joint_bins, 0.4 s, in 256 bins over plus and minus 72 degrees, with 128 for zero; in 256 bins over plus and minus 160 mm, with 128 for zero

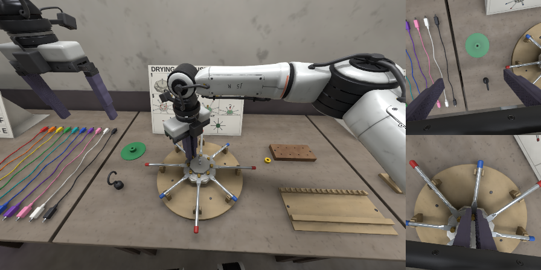R joints 100 9 -97 85 -80 86 -144, 455 12 847, 0 0 -100, 62 -79 0, 9. L joints 123 45 -104 82 -69 103 -150, 492 289 1008, 0 0 -100, -11 -99 0, 128. Torso joints 248. Base. Camera 152 -6 1223, 73 -6 -68, -8 -100 0

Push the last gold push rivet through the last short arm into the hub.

128 128 128 128 128 128 128 1 128 128 128 128 128 128 128 255 128 128 128 128
